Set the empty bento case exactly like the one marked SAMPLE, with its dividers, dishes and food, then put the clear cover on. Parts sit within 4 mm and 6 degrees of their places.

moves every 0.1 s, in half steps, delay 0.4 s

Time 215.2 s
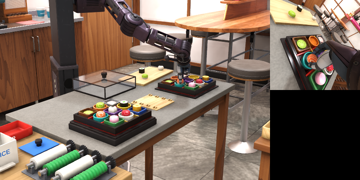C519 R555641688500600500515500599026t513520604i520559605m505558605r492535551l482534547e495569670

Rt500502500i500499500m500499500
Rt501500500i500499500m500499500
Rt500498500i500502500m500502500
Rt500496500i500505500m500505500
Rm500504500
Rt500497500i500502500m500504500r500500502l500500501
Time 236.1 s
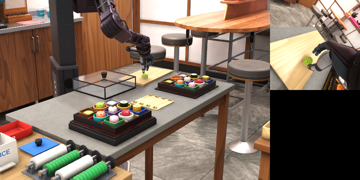C519 R512640733500600500529500596039t513514605i520565605m505565606r491534556l482533550e474569660

R501534504
R500530503
R498520501
hold
hold
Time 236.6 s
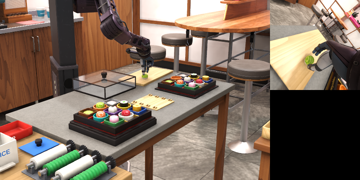C519 R512644733500600500528500596039t513514605i520565605m505565606r491534556l482533550e474571661

hold
Rt500506500i500495500m500494500
hold
Rt500506500i500495500m500494500
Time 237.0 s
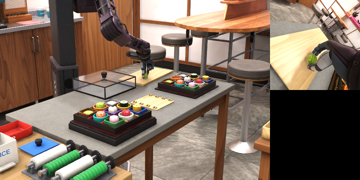C519 R512647733500600500529500596039t513514605i520565605m505565606r491534556l482533550e474573663

Rt500501500i500495500m500499500
Ri500495500
Rt500504499i500499500m500497499
Rt500508499m500496499r500500498l501500499
Rm500497499l501500498
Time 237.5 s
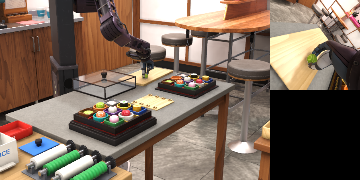C519 R512647733500600500529500596030t513518605i520560605m505560606r491534556l482533550e474573663

Ri499498499m500497499r500500497
Rm500496499l500500498
R500492503r500501498
R500474503
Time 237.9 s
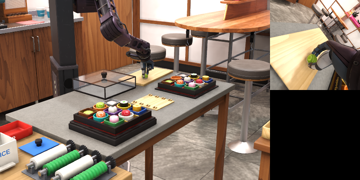C519 R512647733500600500529500596028t513519605i520559606m505559606r491534555l482533549e474573663

R509452498e507474483
R525428489500502500500e517456474
R556430473500504500500e534444475
R593452454500508500500e548448485
R620480440500510500500e550468499
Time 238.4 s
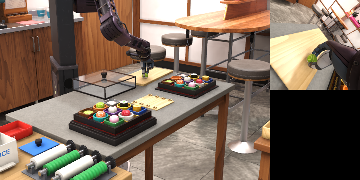C519 R512645733500600500529500596027t513520605i519559605m506559605r491534552l482533547e474572662

R631494434500512500500e543494513
R619500439500510500500
R603502448500510500500
R576506463
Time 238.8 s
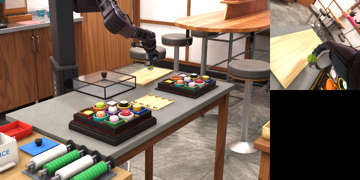C519 R522633728500600500531500595026t513520605i519559605m506559605r491534552l482533547e479563658

R548508476499504498500
R525508489
R510506496499502498500
hold
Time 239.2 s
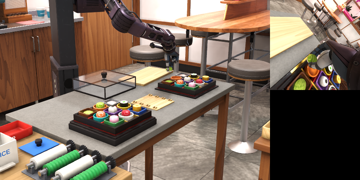C519 R546633716499600500538500593026t513520605i519559605m506558605r491534552l482533547e487564662

R498500501
hold
hold
hold
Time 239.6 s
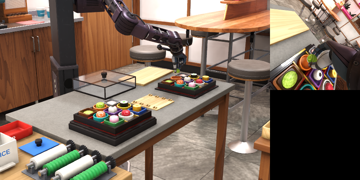C519 R553635712500600500539500592026t513520605i519559605m506558605r491534552l482533547e490567665

R498510501
R497520500
R497528503
R497528503
R498522501
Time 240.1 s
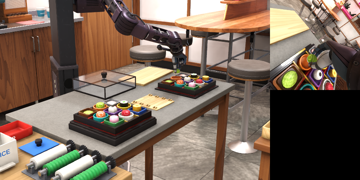C519 R553635712500600500540500592026t513520605i519559605m506558605r491534552l482533547e490567665

R498514501
hold
R498502501
hold
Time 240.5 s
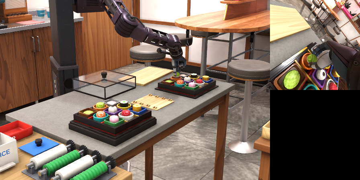C519 R552640712500600500540500592026t513520605i519559605m506558605r491534552l482533547e489570667

hold
hold
Rt500502499i500499500m500499499
Rt501500500i500499500m500499500
Rt500498500i500502500m500502500
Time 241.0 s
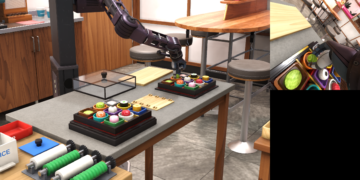C519 R552642712500600500540500592026t513520605i519559605m506558605r491534552l482533547e489571668

Rt500496500i500505500m500504500
Rt500494500i500507500m500507500r500500501l500500501
Ri500503500m500505500r500500502
Rt500498500m500502500l500500501
Rr500500502l500500501
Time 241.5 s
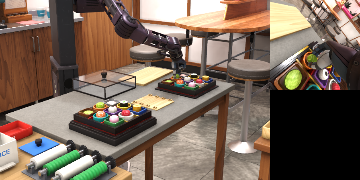C519 R552642712500600500540500592028t513519605i519559605m506559605r491534552l482533547e489571668

R500494503l500500501
R500486503l500500501
R500472503r500500501l501500501
R498458501
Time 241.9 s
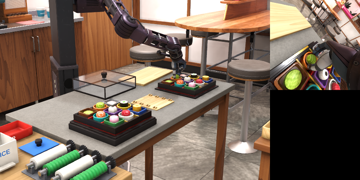C519 R552642712500600500540500592039t513513605i519564605m506565605r492534553l482533548e489571668

R498458501l501500501
R498466501
R498480501
hold
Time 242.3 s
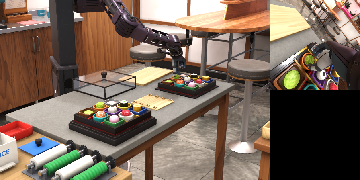C519 R553638712500600500540500592038t513514605i519564605m506565605r492534555l482533549e489570667

hold
hold
hold
B500502494
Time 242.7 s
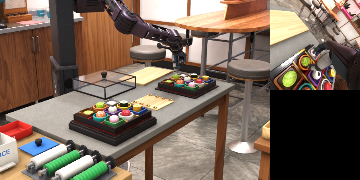C519 R552632712500600500540500592038t513514605i519564605m506565605r492534555l482533550e489565664

B501505484
B501509472
B502513461
B503516451
B503519441
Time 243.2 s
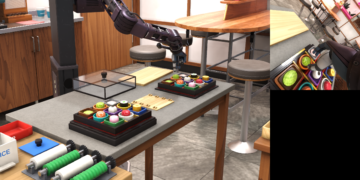C519 R552632711500600500541500591038t513514605i519564605m506565605r492534555l482533550e489565663

R500498503 B503521433
B504523428
B505525423
B505525422
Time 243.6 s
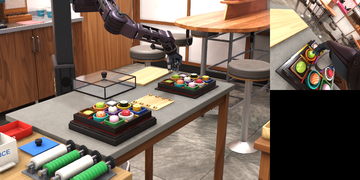C519 R544632702500600500552500586038t513514605i519564605m506565605r492534555l482533550e478565662

B505525422
B505525422
B504524425
B504522430
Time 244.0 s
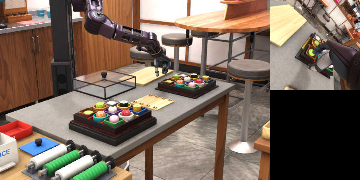C519 R529632687500600500569500572038t513514605i519564605m506565605r492534555l482533550e456565663

B504521436
B503518443
B502515451
B502512463
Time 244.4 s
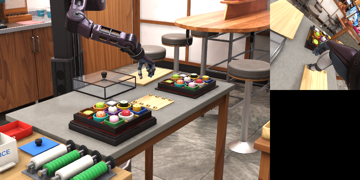C519 R509632676500600500584500555038t513514605i519564605m506565605r492534555l482533550e432565669

B501509474
B501505485
hold
hold
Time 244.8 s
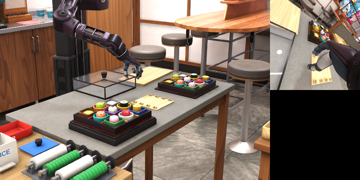C519 R494632671500600500591500540038t513514605i519564605m506565605r492534555l482533550e416565677

hold
hold
hold
R498486504t500498500i500502500m500502500
